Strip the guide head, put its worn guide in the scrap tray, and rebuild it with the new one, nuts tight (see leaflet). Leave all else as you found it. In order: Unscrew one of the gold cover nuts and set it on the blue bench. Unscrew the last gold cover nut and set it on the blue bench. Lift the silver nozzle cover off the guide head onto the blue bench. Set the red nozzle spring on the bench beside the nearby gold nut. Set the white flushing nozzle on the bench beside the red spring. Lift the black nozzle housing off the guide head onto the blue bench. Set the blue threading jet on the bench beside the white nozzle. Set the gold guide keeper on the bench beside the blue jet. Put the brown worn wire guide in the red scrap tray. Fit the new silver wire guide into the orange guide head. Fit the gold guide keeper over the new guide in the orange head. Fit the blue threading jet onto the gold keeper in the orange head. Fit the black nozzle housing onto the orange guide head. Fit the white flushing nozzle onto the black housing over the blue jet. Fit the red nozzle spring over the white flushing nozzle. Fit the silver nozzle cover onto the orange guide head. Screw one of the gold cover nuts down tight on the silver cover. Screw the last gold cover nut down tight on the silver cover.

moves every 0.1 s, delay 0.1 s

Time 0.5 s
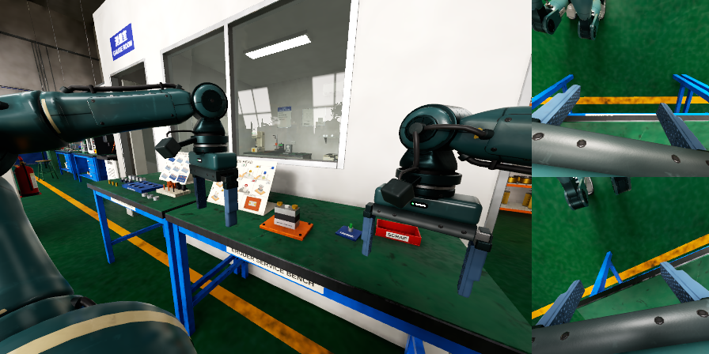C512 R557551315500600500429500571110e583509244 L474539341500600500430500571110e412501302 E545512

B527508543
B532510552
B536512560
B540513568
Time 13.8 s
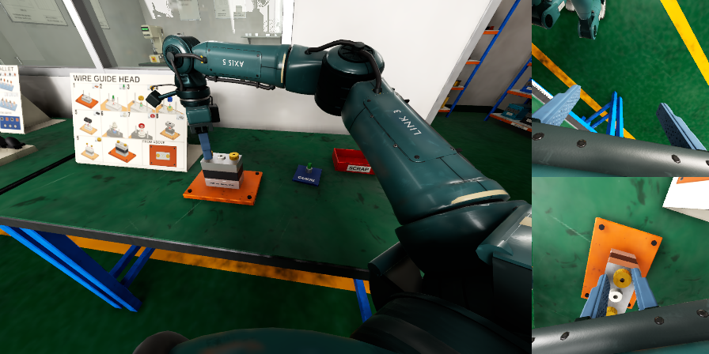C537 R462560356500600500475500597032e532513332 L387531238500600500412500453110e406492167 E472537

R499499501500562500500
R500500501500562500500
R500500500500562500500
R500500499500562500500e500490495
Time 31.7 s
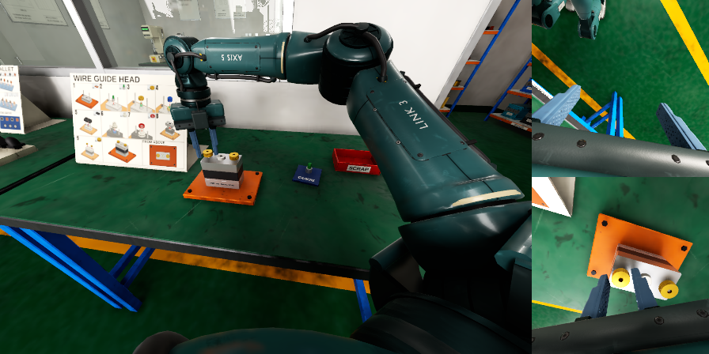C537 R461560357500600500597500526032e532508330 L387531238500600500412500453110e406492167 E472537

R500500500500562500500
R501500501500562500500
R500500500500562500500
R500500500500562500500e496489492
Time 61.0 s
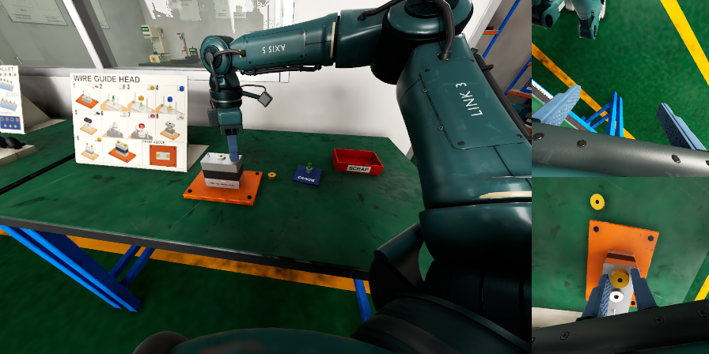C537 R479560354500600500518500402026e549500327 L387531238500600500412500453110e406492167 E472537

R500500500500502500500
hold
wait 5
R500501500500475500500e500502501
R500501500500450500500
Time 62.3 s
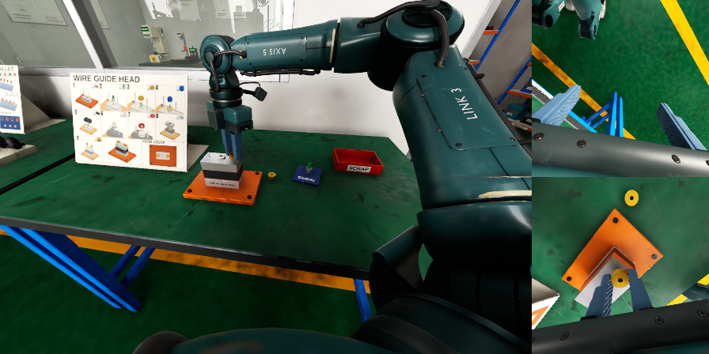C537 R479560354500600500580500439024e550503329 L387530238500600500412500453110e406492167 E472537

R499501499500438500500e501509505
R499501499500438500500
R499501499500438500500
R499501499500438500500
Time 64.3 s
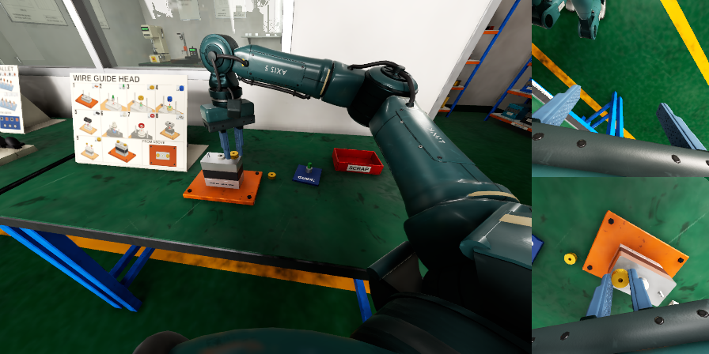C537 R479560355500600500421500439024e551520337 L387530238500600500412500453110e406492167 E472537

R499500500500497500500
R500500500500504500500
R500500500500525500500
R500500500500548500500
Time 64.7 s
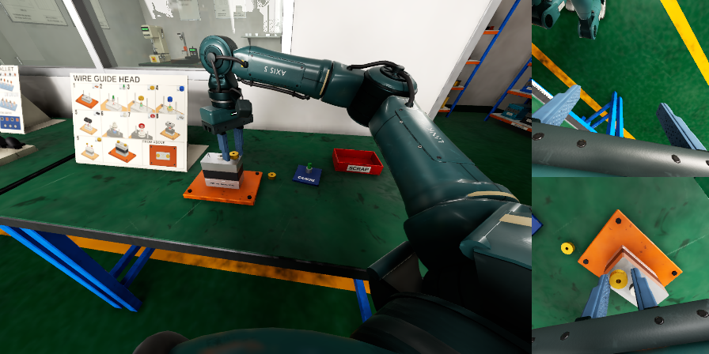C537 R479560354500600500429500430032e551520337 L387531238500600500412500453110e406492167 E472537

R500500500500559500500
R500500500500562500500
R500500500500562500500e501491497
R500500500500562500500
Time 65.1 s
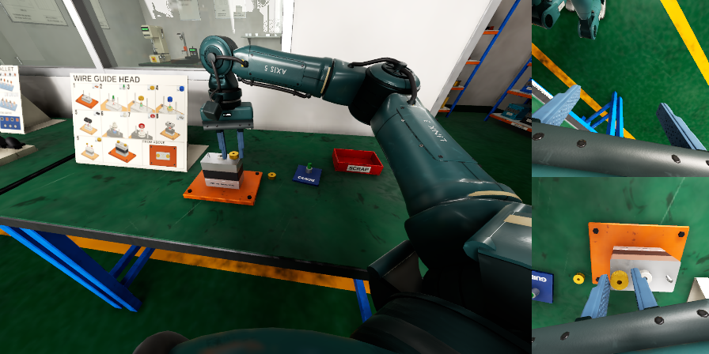C537 R479560354500600500400500500032e551519336 L387531238500600500412500453110e406492167 E472537

R500500500500562500500
R500500500500562500500
R500500501500562500500
R500500500500562500500e500492497
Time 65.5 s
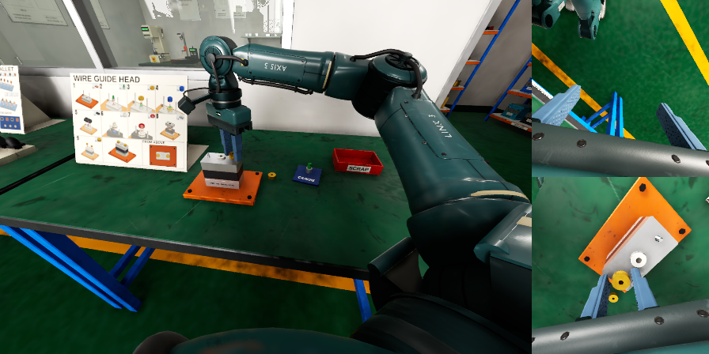C537 R479560354500600500437500578032e551516335 L387531238500600500412500453110e406492167 E472537

R501500500500561500500
R501499500500562500500
R500500500500562500500e500491496
R500500500500562500500
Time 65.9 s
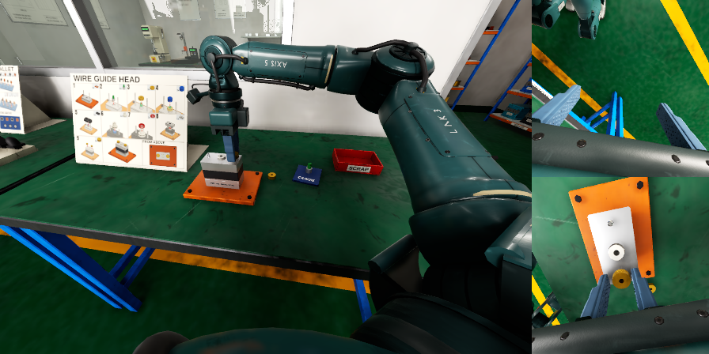C537 R479560354500600500522500598032e551513334 L387531238500600500412500453110e406492167 E472537

R500500500500562500500
R500500500500562500500
R500500500500562500500e498489495
R500500500500562500500
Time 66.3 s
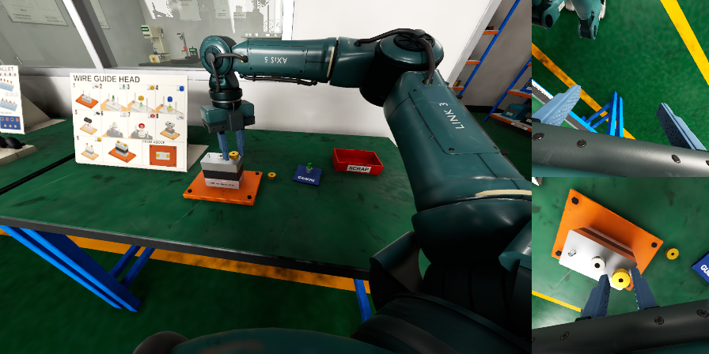C537 R479560354500600500590500544032e551509333 L387530238500600500412500453110e406492167 E472537

R500500500500561500500
R500500501500561500500
R500500501500562500500e497488493
R500500500500562500500
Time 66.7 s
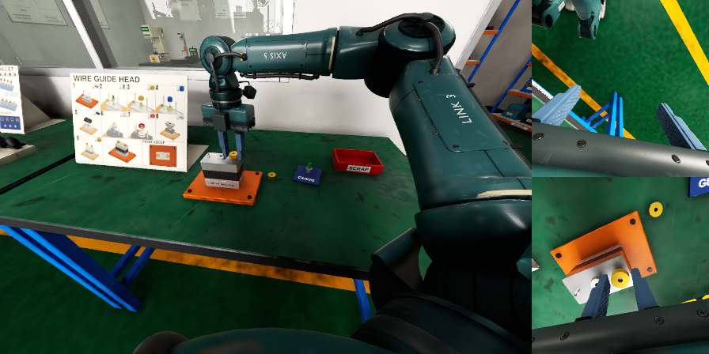C537 R479560354500600500591500458032e551505330 L387531238500600500412500453110e406492167 E472537

R500500500500562500500
R500500500499558500468
R501499500499537500500
R500500500500514500500
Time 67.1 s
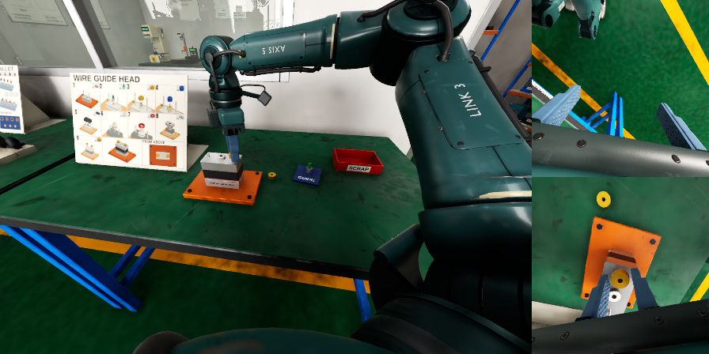C537 R479560354500600500525500403028e549500328 L387530238500600500412500453110e406492167 E472537

hold
hold
hold
R500500500500476500500
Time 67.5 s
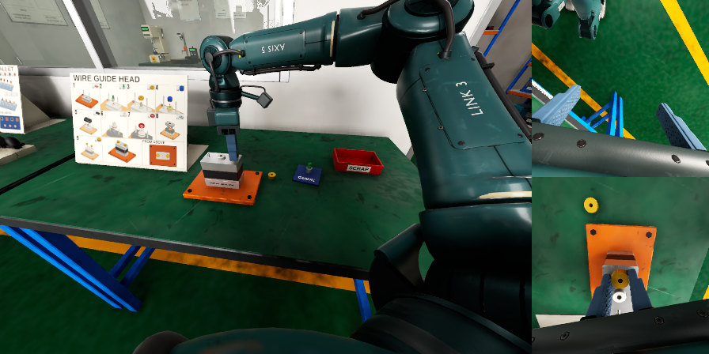C537 R479560354500600500513500401023e549500327 L387530238500600500412500453110e406492167 E472537

R500500500500452500500e502507505
R500500500500441500500
R500500500500440500500
R500500500500440500500
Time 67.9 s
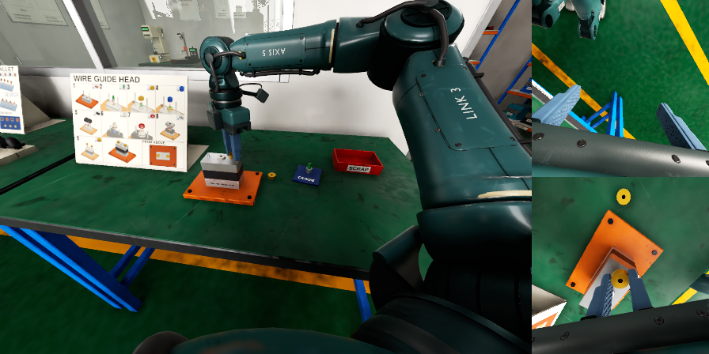C537 R479560354500600500571500429023e550502329 L387531238500600500412500453110e406492167 E472537

R500500500500440500500
R500500500500440501500e502508504
R499500500500441501500
R499500499500440500500
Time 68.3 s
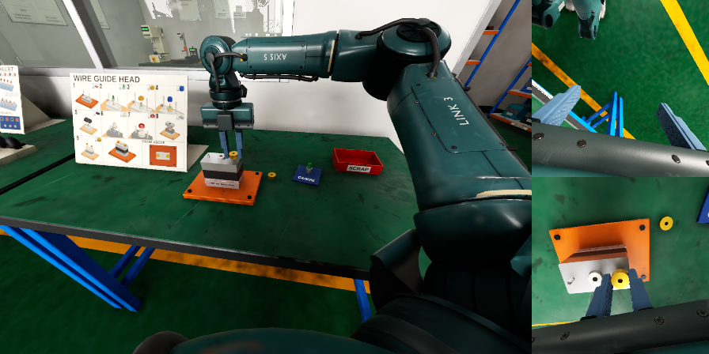C537 R479560354500600500600500509023e551507331 L387530238500600500412500453110e406492167 E472537

R499500499500440501500
R499500499500440501500
R499500499500440501500e501506503
R499500499500440501500
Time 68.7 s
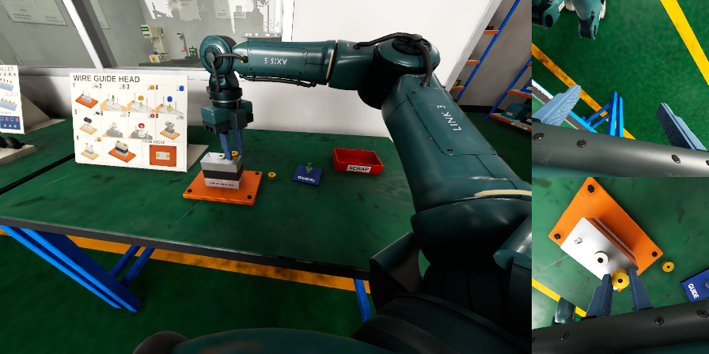C537 R479560354500600500558500581023e551511333 L387530238500600500412500453110e406492167 E472537

R499500499500440500500
R498500499499440500500
R498500499499440500500
R498500498499440501500e500506502
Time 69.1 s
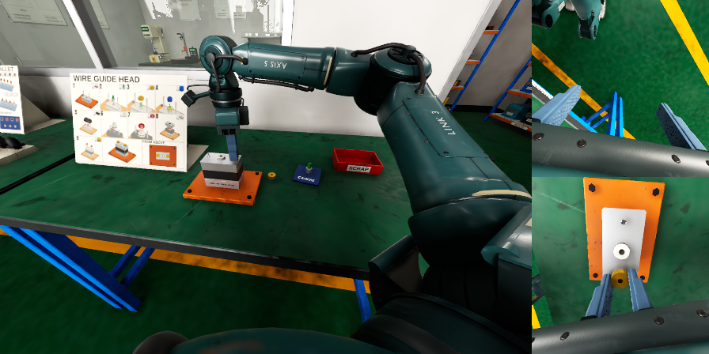C537 R479560355501600500476500597023e551514335 L387531238500600500412500453110e406492167 E472537

R498500498499440501500
R498500498499440501500
R498500498499440500500
R498500498499440500500
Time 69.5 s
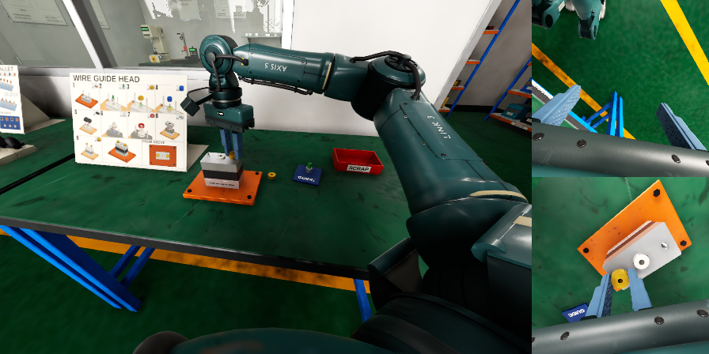C537 R479560355500600501411500545023e551517336 L387530238500600500412500453110e406492167 E472537

R498500498499440500500e499503501
R499500498499440500500
R499500498499444500500
R499500498499464500500
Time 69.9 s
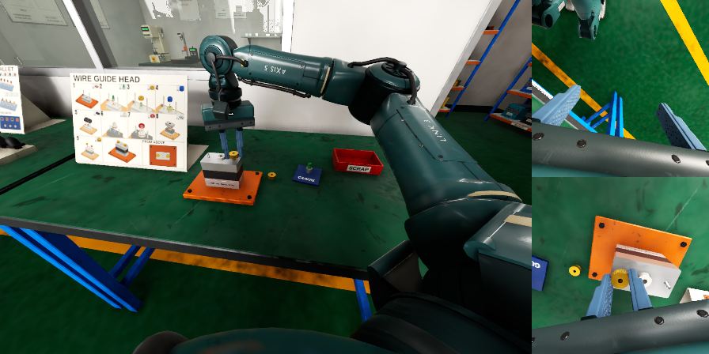C537 R479560355500600501408501461023e551519336 L387531238500600500412500453110e406492167 E472537

hold
R499500498500497500500
hold
hold
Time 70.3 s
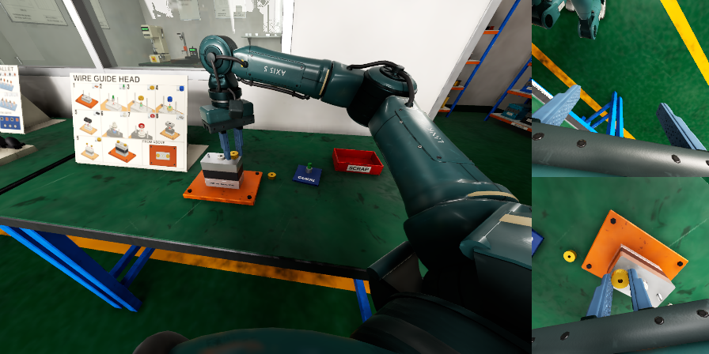C537 R479560355501600501419501442023e550520337 L387531238500600500412500453110e406492167 E472537

hold
R499499498
R499497498
R499495498
R499493498
R499493498
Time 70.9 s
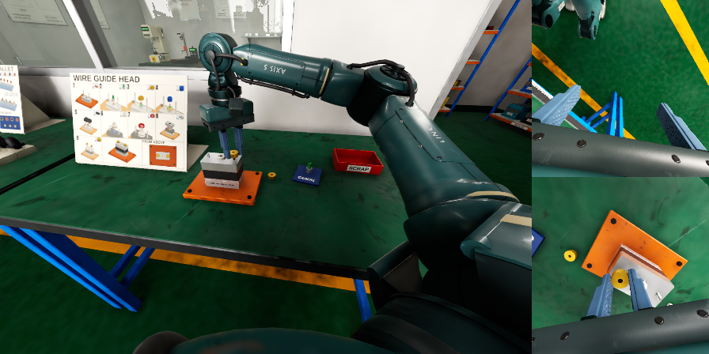C537 R479559354501600500419501441023e550520337 L387530238500600500412500453110e406492167 E472537

R499493499
R499493499
R500496500
hold
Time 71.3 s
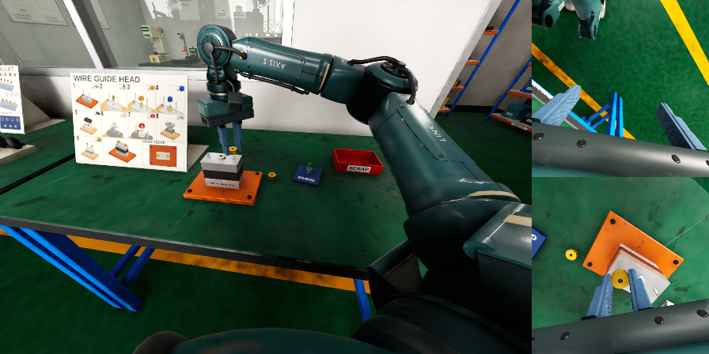C537 R479556354500600500419500442023e550519336 L387531238500600500412500453110e406492167 E472537

hold
R506500491500521500500
R511500482500541500500
R515501478500552500500e520493496
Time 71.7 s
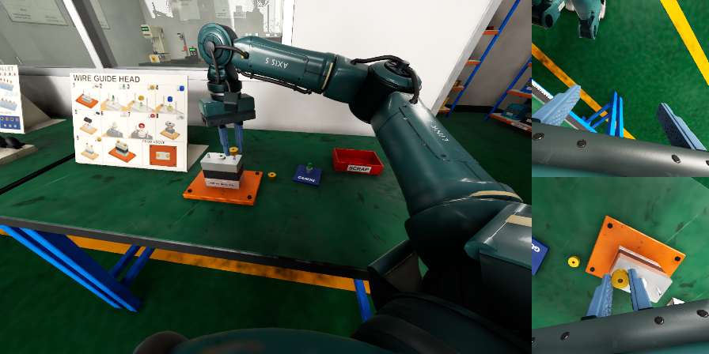C537 R481556352500600500409501459023e551519336 L387531238501600500412500453110e406492167 E472537

R515502478499556500500e520491495
R514504478499557500500
R513504479499557500500
R513505480500558500500
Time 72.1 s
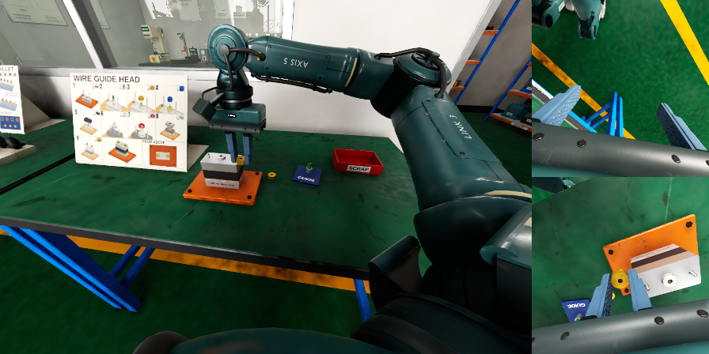C537 R487558343500600500407500536023e559516335 L387531238500600500412500453110e406492167 E472537

R512506481500558500500e515493494
R511507483499557499500e513492494
R511509484499557499500e512493494
R512514482500552500500e513497495
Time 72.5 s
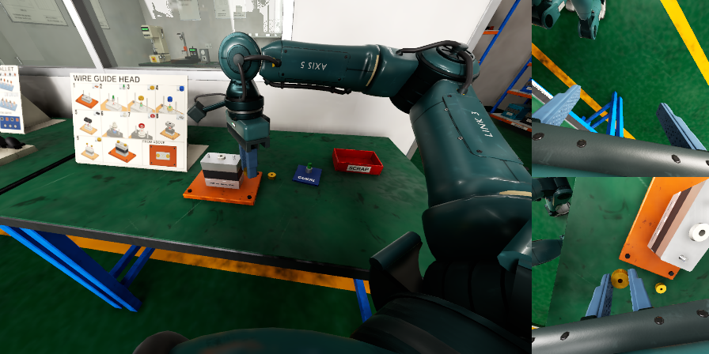C537 R492560335500600500464500593023e566513332 L387531238501600500412500453110e406492167 E472537

R513519479500543500500e515500496
R514530478500526500500e514507499
R513541480e511514502
R509543486e506516504
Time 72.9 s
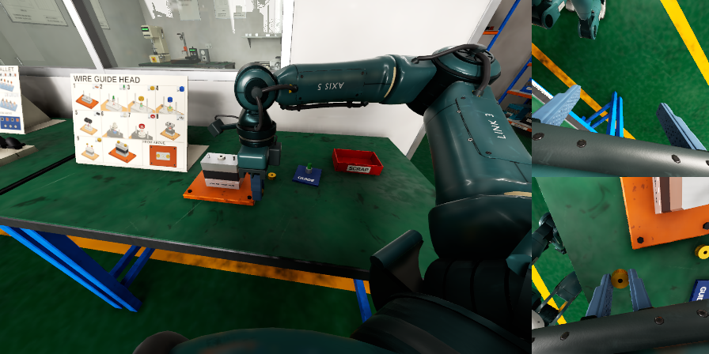C537 R497571327500600501514499599023e571514331 L387531238501600500412500453110e406492167 E472537

R505536492499500500500e502513504
R502525497
R501516500
R500507500
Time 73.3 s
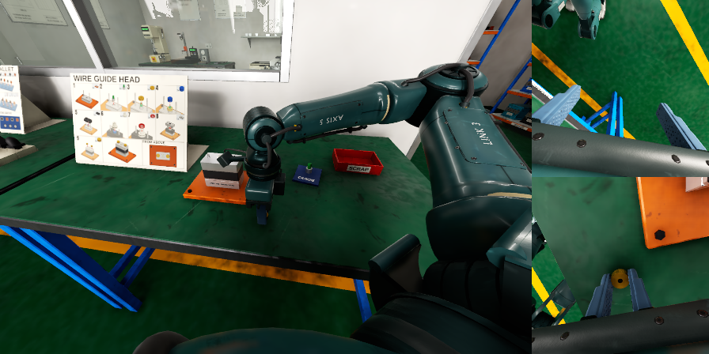C537 R499585324500600500515500599023e573519332 L387531238501600500412500453110e406492167 E472537

R500502500500500500519
hold
hold
hold
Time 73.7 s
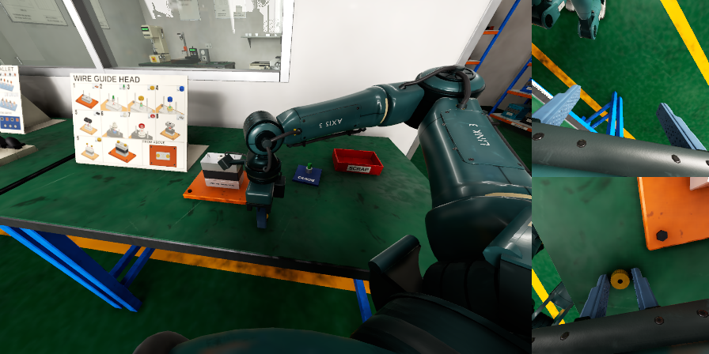C537 R499586324500600500515500599037e573520333 L387531238500600500412500453110e406492167 E472537

hold
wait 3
R499484501
R498468502
R496456505
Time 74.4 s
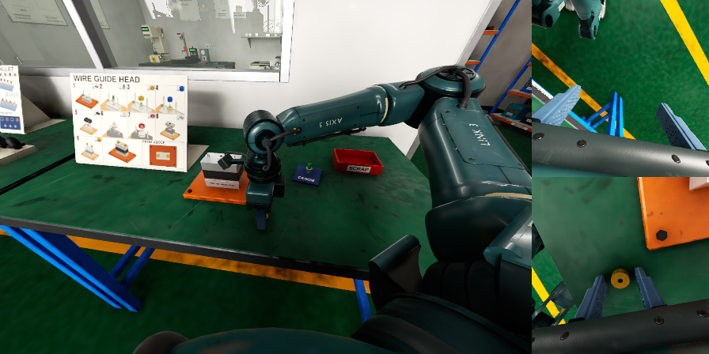C537 R499584324500600500515500599042e573519332 L387531238500600500412500453110e406492167 E472537

R493453508500500500530
R488453514e488479495
R482458519
R476467526
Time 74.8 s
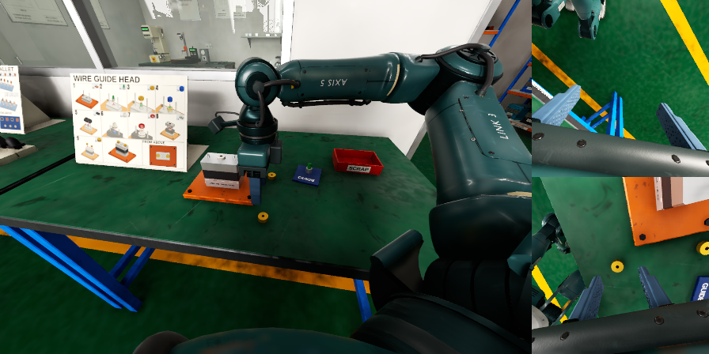C537 R496564327500600500514500599056e571512330 L387531238500600500412500453110e406492167 E472537

R471478532
R468489537501500500500
R466497538
R467502537
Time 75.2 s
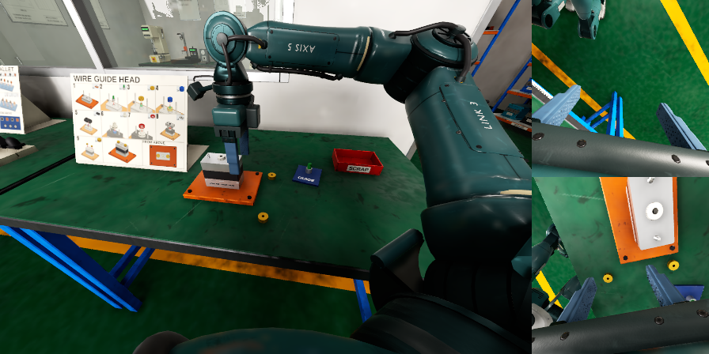C537 R484554340500600499514501599072e559508332 L387531238500600500412500453110e406492167 E472537

R470504535e463502501
R477506527
R485507517
R493506509
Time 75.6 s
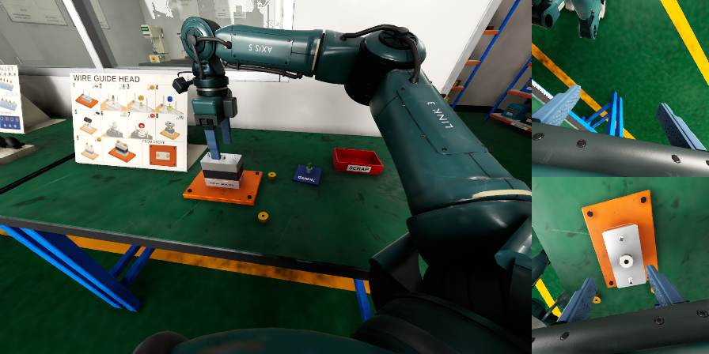C537 R472555353500600499514501599072e544509332 L387530238500600500412500453110e406492167 E472537

hold
R500501500501500500500
hold
R500501500
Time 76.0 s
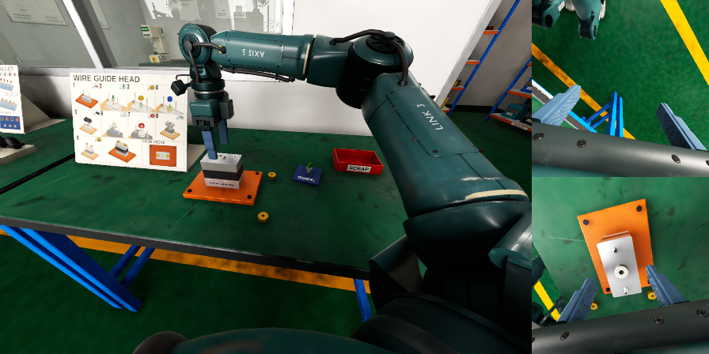C537 R470556355500600500514500599072e541510333 L387530238500600500412500453110e406492167 E472537

R501509501
R501518501
R501522500
R501520500
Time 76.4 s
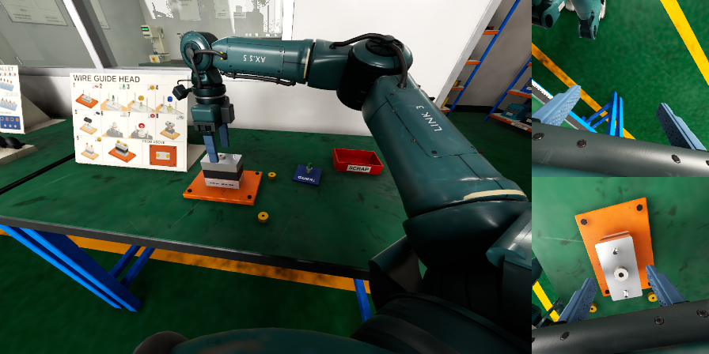C537 R470560356500600500514500599072e542512333 L387530238500600500412500453110e406492167 E472537

R500516500
R500511500
hold
hold
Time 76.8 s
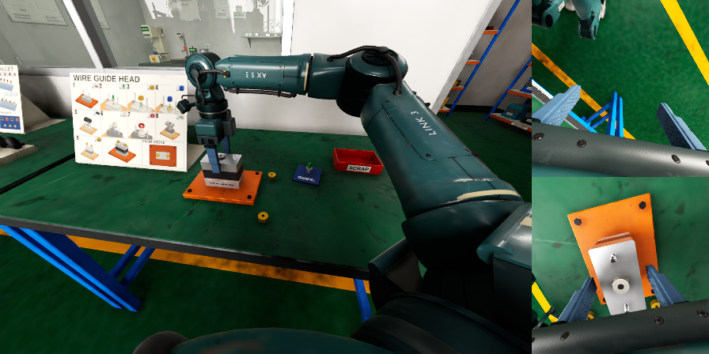C537 R471567356500600500514500599072e543515335 L387530238500600500412500453110e406492167 E472537

hold
R500500500500500500460
R500500500500500500460
R500500500500500500460
R500500500500500500460
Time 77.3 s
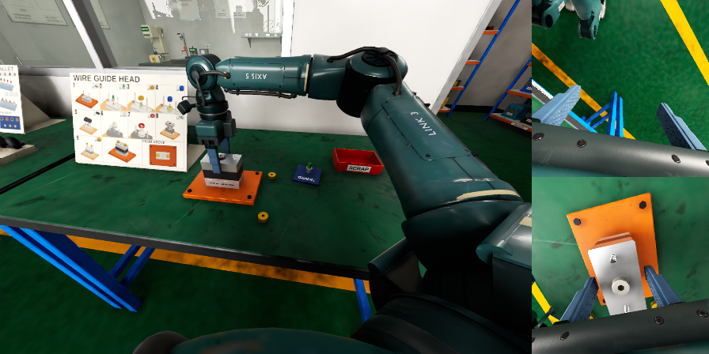C537 R471567356500600500514500599063e543515335 L387530238500600500412500453110e406492167 E472537

R500500500500500500460
R500500500500500500490
R500500500500500500490
R500500500500500500490
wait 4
R500495500
R500489500
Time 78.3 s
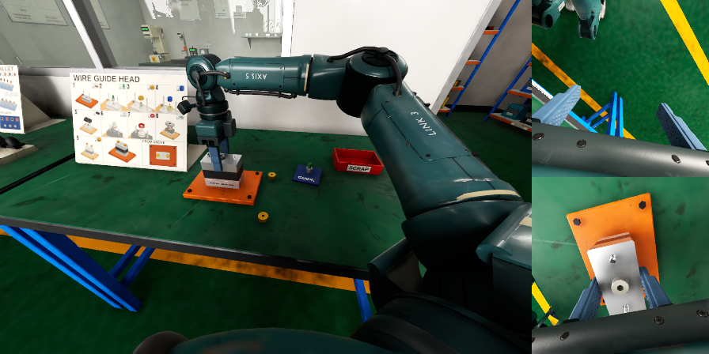C537 R471567356500600500514500599052e543515335 L387530238500600500412500453110e406492167 E472537

R499480500
R499476500
R500477500
R500482500
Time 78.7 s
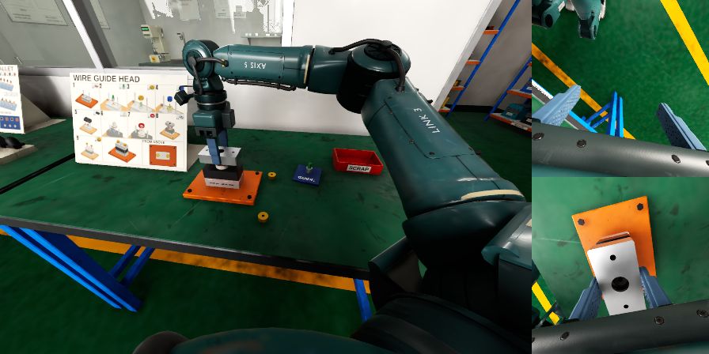C537 R471560356500600500514500599052e542512334 L387530238500600500412500453110e406492167 E472537

R500489500
hold
hold
hold
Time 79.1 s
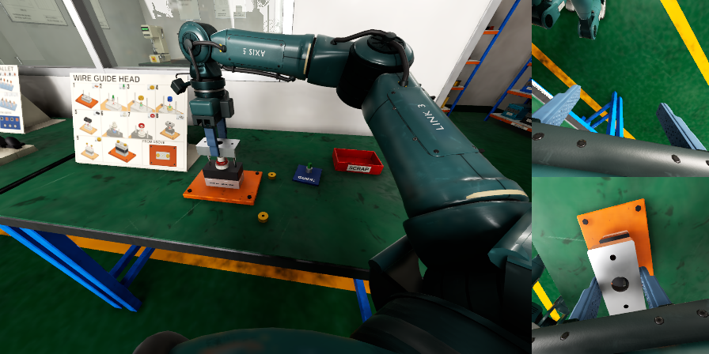C537 R471556356500600500514500599052e542510333 L387530238500600500412500453110e406492167 E472537

R504496505
R510493512
R519493523
R526495531
R530498537
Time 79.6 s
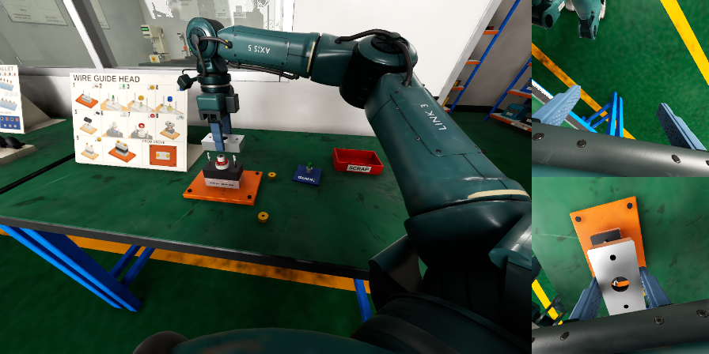C537 R475554361500600500514500599052e544511333 L387530238500600500412500453110e406492167 E472537

R531500539
R531507538
R529516536e508509504
R524529530e509514505
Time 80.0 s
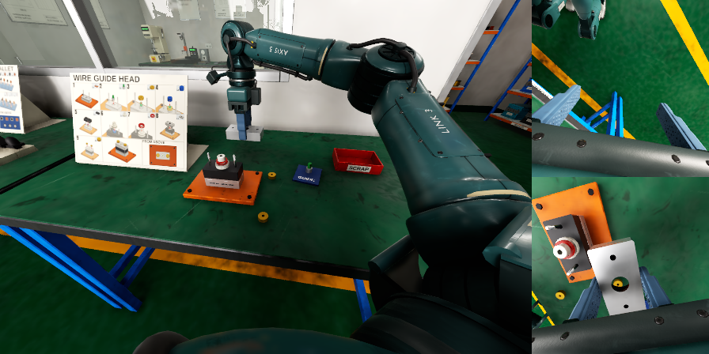C537 R487554376500600500515500599052e548514335 L387530238500600500412500453110e406492167 E472537

R519538523e510517505
R513545515
R508546509
R503540504
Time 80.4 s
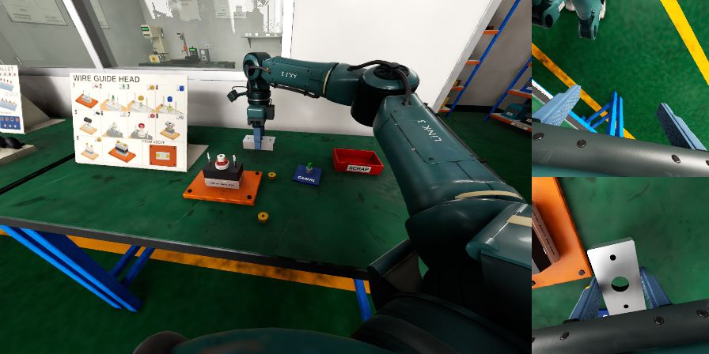C537 R496570387500600500515500599052e552521337 L387531238500600500412500453110e406492167 E472537

R502531501
R500520500
R500513500
hold
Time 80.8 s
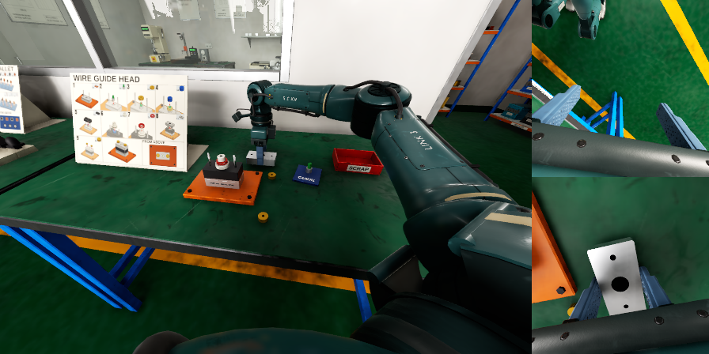C537 R497584388500600500515500599052e553527338 L387530238500600500412500453110e406492167 E472537

R500502499500500500520
hold
hold
hold
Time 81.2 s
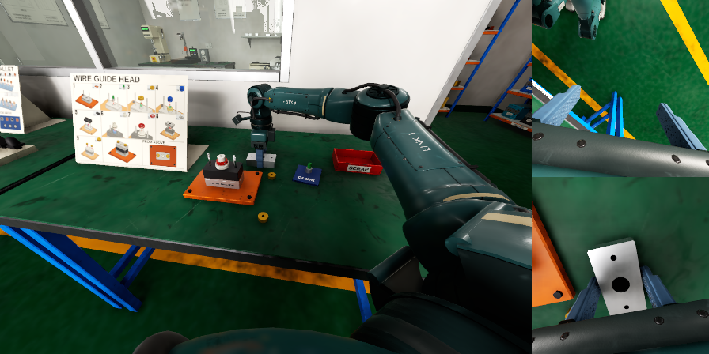C537 R497586388500600500515500599062e553528339 L387531238500600500412500453110e406492167 E472537

hold
hold
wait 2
R499485499
R497469497
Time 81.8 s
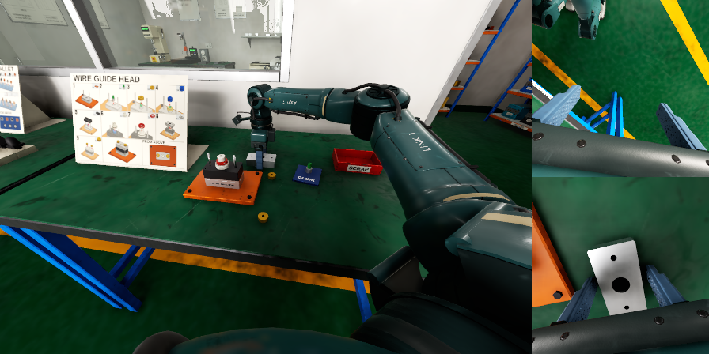C537 R497585388500600500515500599072e553528339 L387530238500600500412500453110e406492167 E472537

R492458492
R488457485500500500477
R482461478
R477467472e491479494
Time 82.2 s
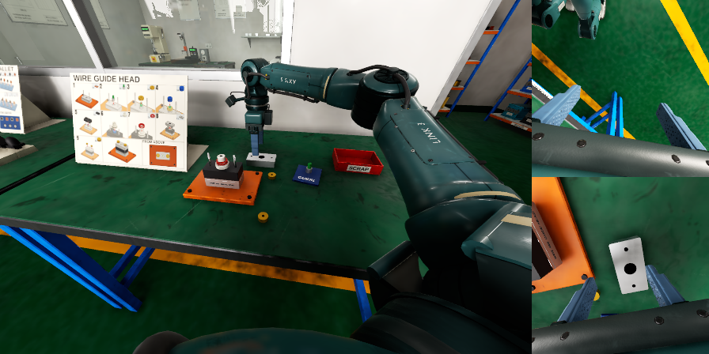C537 R494570384500600500515500599071e552521337 L387530238500600500412500453110e406492167 E472537

R472474467
R471480464
R470487462
R470491463
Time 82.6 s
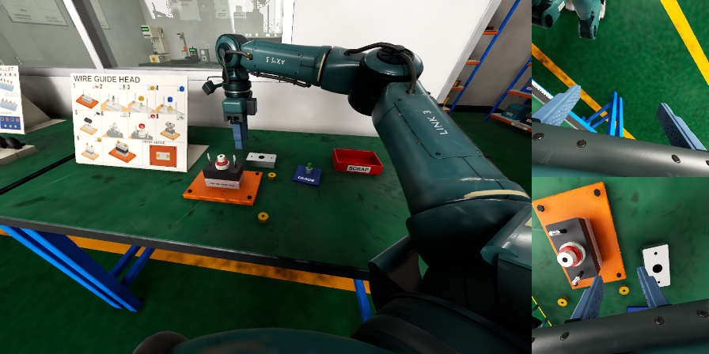C537 R482558369500600500515499599049e548514335 L387531238500600500412500453110e406492167 E472537

R472496465
R476498471
R486499483
hold
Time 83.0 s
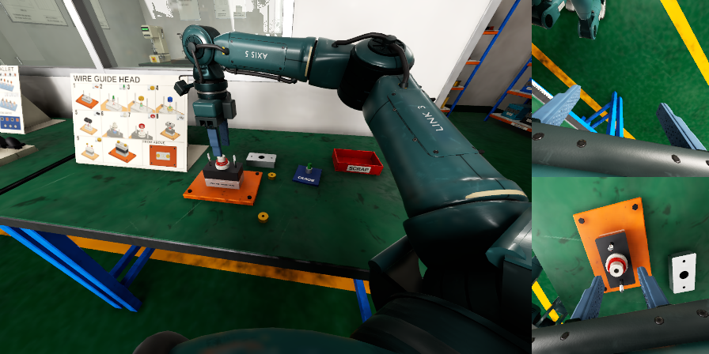C537 R471556356500600501514499599049e542511333 L387531238500600500412500453110e406492167 E472537

hold
hold
R501513501
R501524501
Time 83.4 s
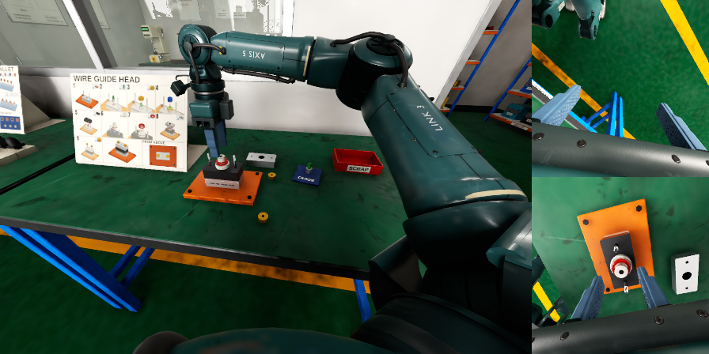C537 R470557355500600500514500599049e542511333 L387531238500600500412500453110e406492167 E472537

R501524501
R501516500
R500508499
R500503500
